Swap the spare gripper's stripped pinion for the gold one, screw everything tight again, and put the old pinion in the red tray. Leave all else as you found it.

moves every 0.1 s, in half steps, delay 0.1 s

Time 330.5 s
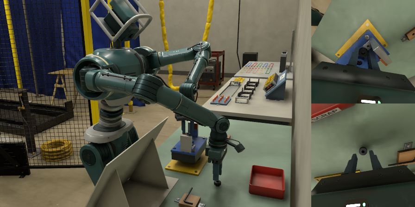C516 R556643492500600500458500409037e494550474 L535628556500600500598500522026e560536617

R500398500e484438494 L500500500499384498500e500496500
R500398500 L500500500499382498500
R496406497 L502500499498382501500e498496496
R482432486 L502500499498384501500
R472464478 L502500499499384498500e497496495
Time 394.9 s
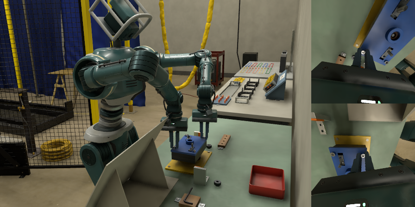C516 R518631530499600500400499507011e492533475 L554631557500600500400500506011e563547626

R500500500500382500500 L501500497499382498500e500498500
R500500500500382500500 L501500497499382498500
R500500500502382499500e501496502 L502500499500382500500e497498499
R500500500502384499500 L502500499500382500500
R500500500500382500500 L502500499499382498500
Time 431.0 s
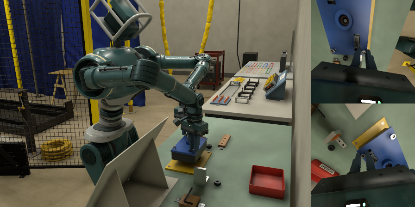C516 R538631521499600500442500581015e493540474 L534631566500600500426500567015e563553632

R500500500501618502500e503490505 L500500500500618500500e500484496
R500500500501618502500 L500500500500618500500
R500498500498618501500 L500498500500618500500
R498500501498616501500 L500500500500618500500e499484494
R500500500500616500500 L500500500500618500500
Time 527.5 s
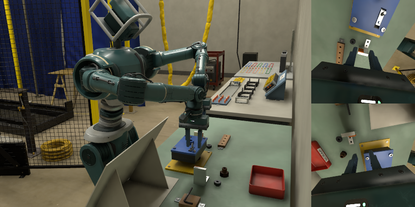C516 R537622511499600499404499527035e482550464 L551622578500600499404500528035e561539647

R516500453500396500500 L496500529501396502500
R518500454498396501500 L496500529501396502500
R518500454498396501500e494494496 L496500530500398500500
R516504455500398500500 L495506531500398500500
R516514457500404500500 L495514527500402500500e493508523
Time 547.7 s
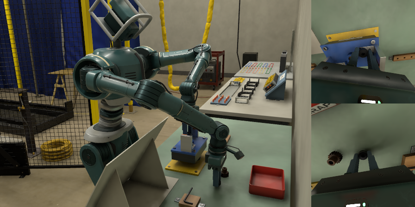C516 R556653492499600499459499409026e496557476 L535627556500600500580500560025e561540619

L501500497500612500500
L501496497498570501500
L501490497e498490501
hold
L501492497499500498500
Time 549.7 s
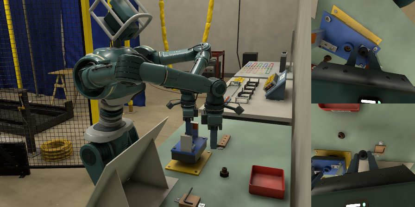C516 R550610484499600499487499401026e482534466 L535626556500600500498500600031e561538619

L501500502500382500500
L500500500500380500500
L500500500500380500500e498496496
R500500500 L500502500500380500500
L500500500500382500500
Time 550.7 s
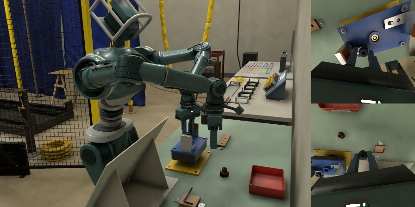C516 R550610484498600499487499401026e482534466 L535627556500600500423500436031e561537618

L499500498498382501500
L499500498498382501500e499498498
L500502500500380500500
L500502500500380500500e498498496
L500500500500390500469
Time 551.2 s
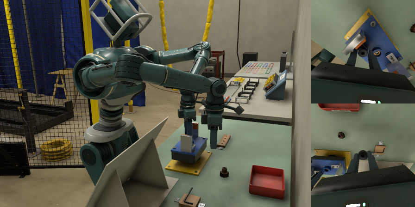C516 R550610484498600499487499401026e482534466 L535627556500600500524500403031e561537618

L500500500500432500500
L501500502500474500500
hold
L500500500500508500500
L500500500500552500500e500498500
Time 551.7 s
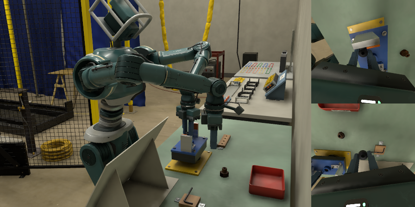C516 R550610484498600499487499401026e482534466 L535627556500600500562500421025e561537618

L500500500500596500500
L500500500500614500500e500500500
L500500500500618500500
L500500500500620500500e500502500
L501500502502620499500
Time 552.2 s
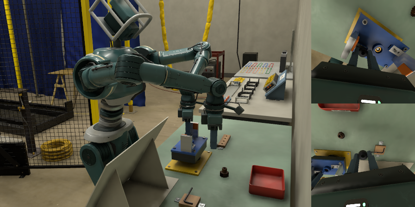C516 R550610484498600499487499401026e482534466 L535627556500600499475499403025e561537618

L501500502502620499500e499500498
L501500502502620499500
L500500500502618499500
L500500500502618499500e499502494
L500500500502620499500
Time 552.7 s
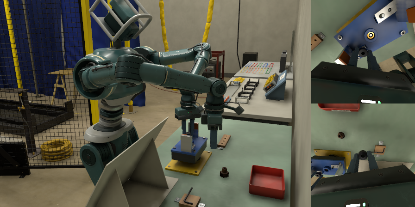C516 R550610484498600499487499401026e481534466 L535627556499600499402499481025e561538619

L501500502502620499500e499498498
Re498496501 L501500502500620500500
L501500502499620498500
L502500499499620498500e499498498
L502500499500618500500
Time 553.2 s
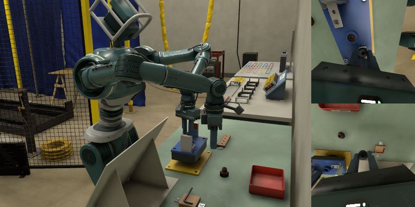C516 R550610484498600499487499401026e482534466 L535627556499600500441500581025e561539619

L502500499500618500500
L502500499499620498500e500500500
L502500499497620499500
L502500499498620501500e499500498
L502500499500620500500
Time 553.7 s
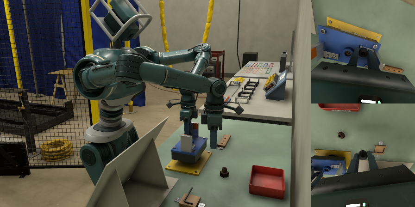C516 R550610484498600499487499401026e482534466 L535627556499600500547500588025e561539619

L502500499497618499500e499500498
L502500499497618499500
L501500497498612501500
L501500497500570500500e500498500
L501500497500524500500
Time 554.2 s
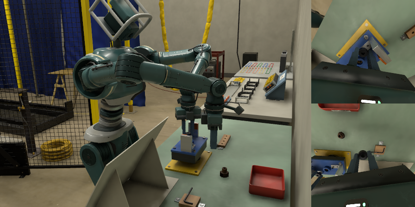C516 R550610484498600499487499401026e482534466 L535627556499600500600501503025e562540619

hold
hold
L499500498497500499510
L499500498497500499506
hold
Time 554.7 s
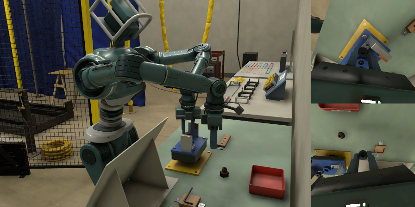C516 R550610484498600499487499401026e482534466 L535627556500600499600500498033e561539619

hold
L501500502502492499500
L501500502500450500500
L500502500500404500500e499498498
L500502500500384500500
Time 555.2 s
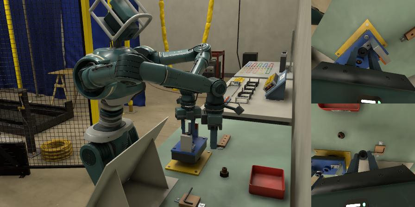C516 R550610484498600499487499401026e482534466 L535627556500600499597500524031e561539619

L500500500500382500500
L500500500500382500500e500498500
L500500500500380500500
L499500498500380500500e499496498
L500500500500380500500
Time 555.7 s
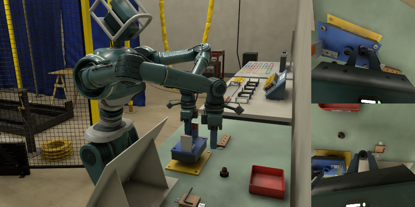C516 R550610484498600499487499401026e482534466 L535627556500600500521500598031e561539619

L500500500500382500500
L500500500500382500500e499496498
L500500500500380500500
L500500500500380500500
L500500500500380500500e500498500
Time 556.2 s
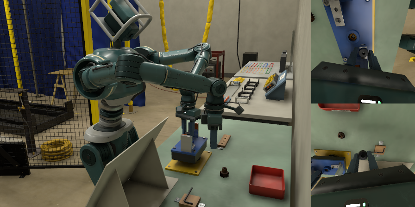C516 R550610484498600499487499401026e482534466 L535627556500600500421500561031e561538618

L500500500500382500500
L500500500500382500500e499496498
L500500500500380500500
L500500500500380500500e499496498
L500500500500380500500
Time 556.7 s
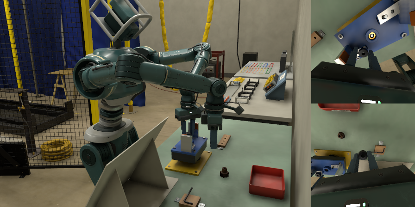C516 R550610484498600499487499401026e482534466 L535627556500600500406500465031e561538618

L500500500500382500500
L500500500500382500500e500496500
L500500500500380500500
L499500498500380500500
L498500501500380500500e499498498
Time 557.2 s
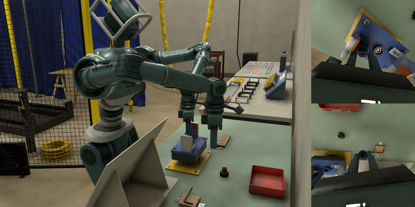C516 R550610484498600499487499401026e482534466 L535627556500600500502500400031e561538618

L500500500500390500469
L500500500500432500500
L500500500500474500500
hold
L500500500499508498500
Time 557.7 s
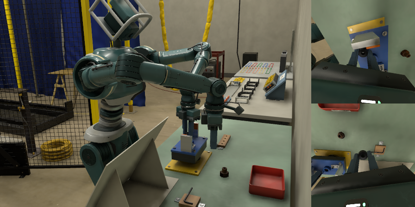C516 R550610484498600499487499401026e482534466 L535627556499600500562501422025e561538618

L500500500499552498500e500498500
L500500500500596500500
L500500500500616500500e499502498
L500500500500618500500
L500500500500618500500e499500498
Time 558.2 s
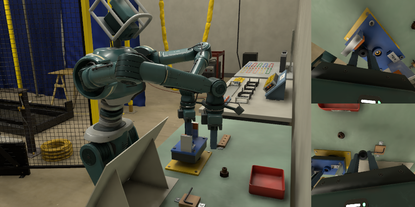C516 R550610484498600499487499401026e482534466 L535627556500600500496500400025e561538618

L500500500501620502500
L500500500500620500500e499502498
L500500500500618500500
L501500502500620500500e499502498
L501500502500620500500
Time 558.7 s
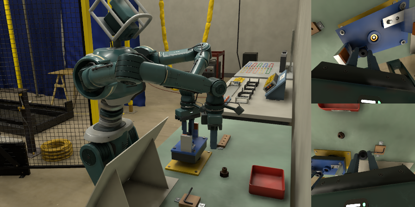C516 R550610484498600499487499401026e482534466 L535627556500600500409500460025e561538618

L501500502500620500500e499502498
L500500500500620500500
L500500500500618500500e498500496
L500500500500618500500
L500500500500620500500e499500498
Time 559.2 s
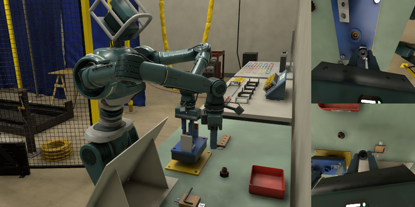C516 R550610484498600499487499401026e482534466 L535627556500600500424500565025e561539619

L502500499500620500500
L502500499500620500500e499500498
L502500499499620498500
L502500499499618498500e499498498
L502500499499618498500
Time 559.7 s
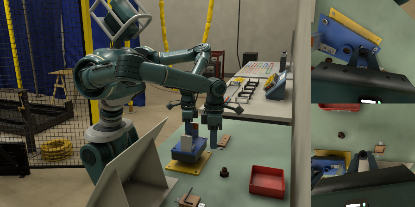C516 R550610484498600499487499401026e482534466 L535628556499600500526500597025e561539619

L502500499500620500500
L502500499500620500500e499498498
L502500499499620498500
L502500499499612498500
L501500497500570500500
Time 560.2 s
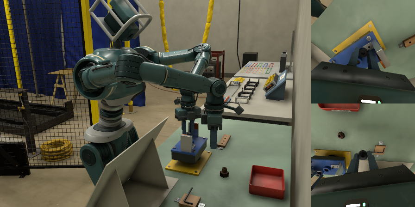C516 R550610484498600499487499401026e482534466 L535628556499600500596501529025e561539619

hold
hold
L501500497499500498500
Le498490496
hold
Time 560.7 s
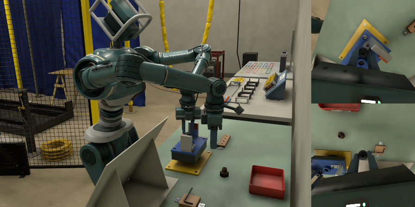C516 R550610484498600499487499401026e482534466 L535628556499600500600501498025e561540619

hold
L501500497500498500510
L501500497500498500506
hold
hold
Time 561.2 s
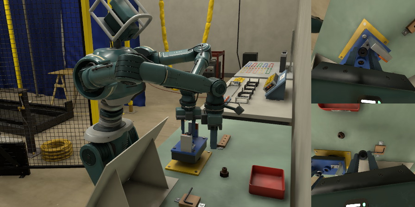C516 R550610484498600499487499401026e482534466 L535628556499600500600501499035e561539619

L499500503500492500500
L499500503500450500500
L500500500500406500500
L500500500500386500500e498498496
L500500500502380499500
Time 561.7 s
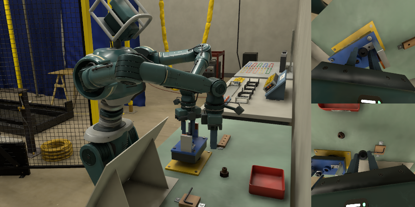C516 R550610484498600499487499401026e482534466 L535628556499600499590501545031e561539619

L500500500502380499500
L500500500500382500500e499498498
L500500500500382500500
L500500500500380500500
L500500500500380500500e499498498
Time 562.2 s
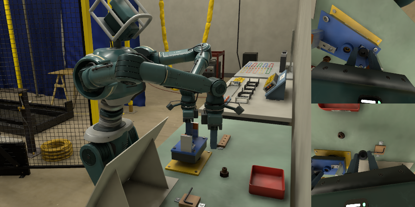C516 R550610484498600499487499401026e482534466 L535628556499600500510500599031e561539619

L500500500500380500500
L500500500500380500500
L500500500500382500500e499498498
L500500500500382500500
L500500500500380500500
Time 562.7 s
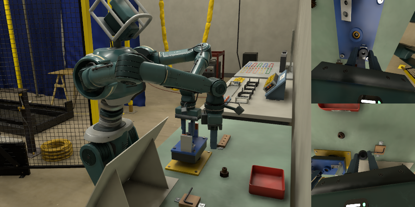C516 R550610484498600499487499401026e482534466 L535628556500600500409500542031e561539619

L500500500500380500500e499498498
L500500500500382500500
L500500500500382500500e498496496
L500500500500380500500
L500500500500380500500
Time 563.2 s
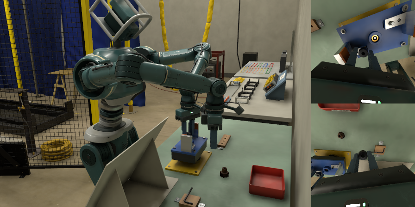C516 R550610484498600499487499401026e482534466 L535628556500600500423500436031e561538618

L500500500500380500500e499498498
L500500500500380500500
L500500500500382500500e499496498
L500500500498382501500
L500500500500388500469
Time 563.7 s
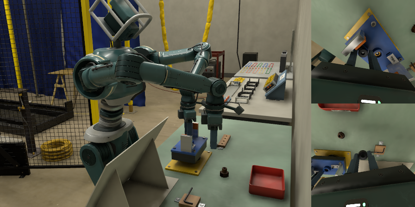C516 R550610484498600499487499401026e482534466 L535628556500600500524500403031e561538618

L498500501500430500500e498498496
L499500498500476500500
hold
L500500500500508500500
L500500500500550500500
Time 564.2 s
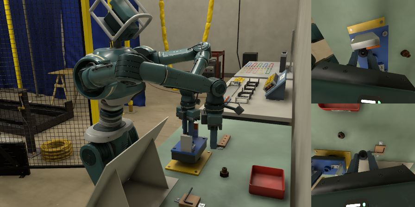C516 R550610484498600499487499401026e482534466 L535628556500600500561500421026e561538618

L500500500500596500500e501500502
L500500500500616500500
L500500500500618500500e500500500
L500500500500618500500
L500500500500620500500e500502500
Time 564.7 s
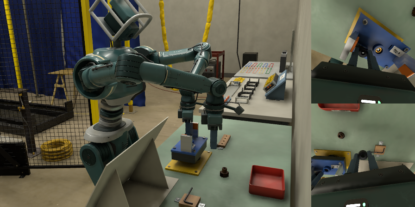C516 R550610484498600499487499401026e482534466 L535628556500600500475500403026e561538618

L501500502500620500500
L501500502500620500500e499502498
L500500500500620500500
L500500500500618500500e499498498
L500500500500618500500
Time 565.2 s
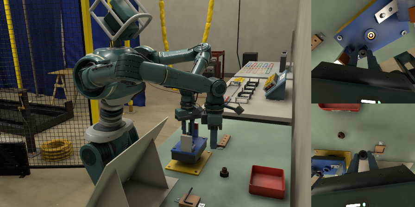C516 R550610484498600499487499401026e482534466 L535628556500600499402500481026e561539618

L500500500500620500500
L500500500500620500500e500500500
L500500500500620500500
L500500500500620500500
L502500499500620500500e499498498
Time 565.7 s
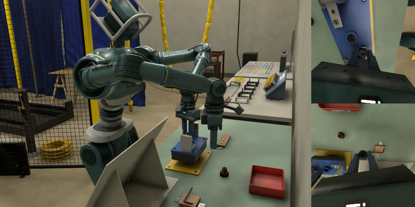C516 R550610484498600499487499401026e482534466 L535628556499600500441500580026e561539619

L502500499500618500500
L502500499499618498500
L502500499499620498500e499498498
L502500499499620498500
L502500499499620498500e499498498
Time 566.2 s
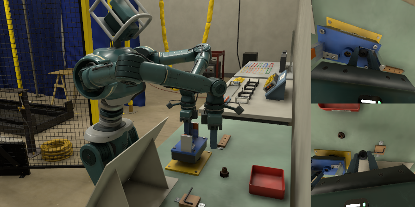C516 R550610484498600499487499401026e482534466 L535628556499600500547501588026e561539619

L501500497499620498500
L501500497500620500500e500496500
L501500497500610500500
L501500497500568500500
L501500497499526498500
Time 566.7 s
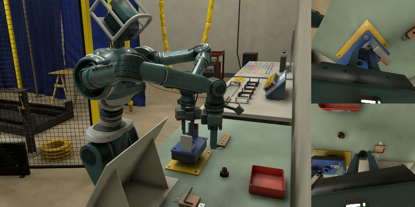C516 R550610484498600499487499401026e482534466 L535628556499600500600501504026e561539619

hold
hold
L502500499500498500510
L502500499500498500506
hold
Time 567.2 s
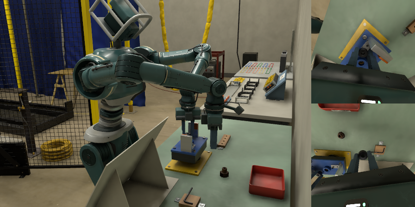C516 R550610484498600499487499401026e482534466 L535628556499600500600501499031e561539619

hold
L498500501500492500500
L500500500500450500500
L500500500500406500500e499496498
L500500500500386500500
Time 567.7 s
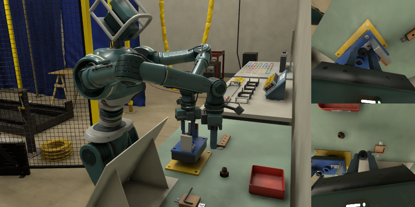C516 R550610484498600499487499401026e482534466 L535628556499600500597501524032e561540619

L500500500500382500500
L500500500500380500500e499498498
L500500500500380500500
L500500500500380500500
L500500500500380500500e499498498
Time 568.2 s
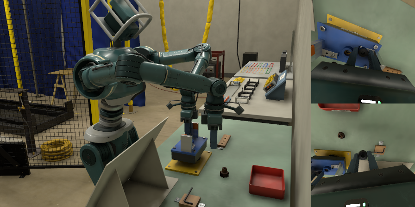C516 R550610484498600499487499401026e482534466 L535628556500600499521501598032e561539619

L500500500500380500500
L500500500500382500500
L498500501500382500500e499498498
L500500500500380500500
L500500500501380502500e498496496
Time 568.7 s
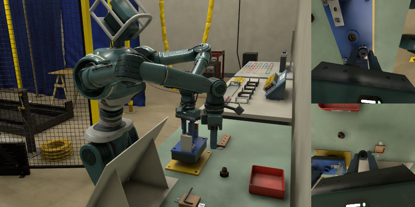C516 R550610484498600499487499401026e482534466 L535628556500600499421500561032e561539619

L500500500501380502500
L500500500500382500500
L500500500500382500500e499498498
L500500500500380500500
L499500498500380500500
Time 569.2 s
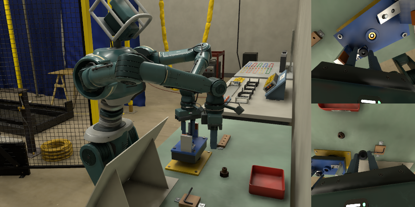C516 R550610484498600499487499401026e482534466 L535628556500600500411499455032e561539618

L500500500500382500500e499498498
L500500500500382500500
L500500500500380500500
L500500500500380500500e499498498
L500500500500380500500
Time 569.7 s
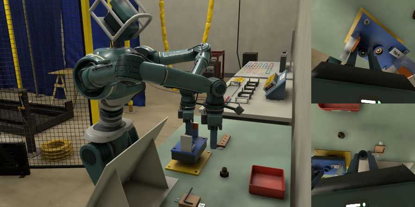C516 R550610484498600499487499401026e482534466 L535628556500600500502500400032e561539618

L500500500500390500468
L500500500500432500500e499498498
L500500500500474500500
hold
hold
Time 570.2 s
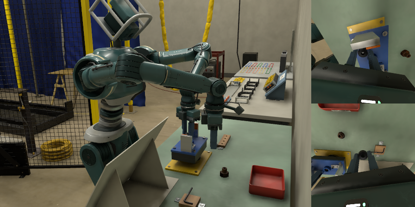C516 R550610484498600499487499401026e482534466 L535628556500600500562500422028e561538618

hold
L500500500500510500500
L500500500500548500500
L500500500500590500500e500500500
L500500500500608500500
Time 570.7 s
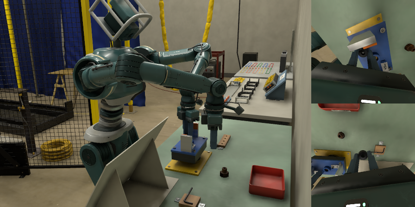C516 R550610484498600499487499401026e482534466 L535628556500600500541500409026e561538618

L500500500500612500500e499500498
L500500500500612500500
L500500500500612500500
L500500500500612500500e500498500
L500500500500614500500
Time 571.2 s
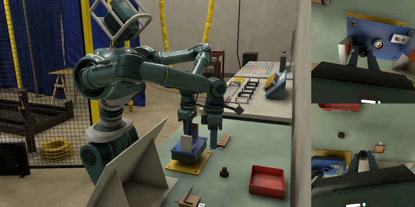C516 R550610484498600499487499401026e482534466 L535628556500600500441500419026e561539618

L500500500500614500500
L501500502500612500500e499502498
L501500502500612500500
L500500500500612500500e499500498
L500500500500612500500
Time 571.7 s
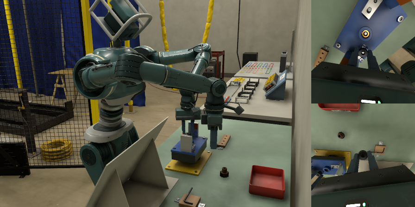C516 R550610484498600499487499401026e482534466 L535628556500600500401500512026e561539618

L500498500500614500500e499498498
L500498500500614500500
L500500500500612500500
L502500499500612500500e499498498
L502500499500612500500
